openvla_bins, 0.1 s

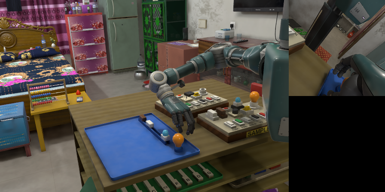R 154 130 1018, 19 98 10, 48 -1 -87, 38, tips 15 20 125, 24 73 125, 6 73 125, -10 40 66, -22 39 60. Base. Camera 528, -6 -94 -33

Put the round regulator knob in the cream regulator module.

128 131 129 129 128 128 101 128 128 128 128 128 128 128 128 128 128 128 128 128 128 128 128 128 128
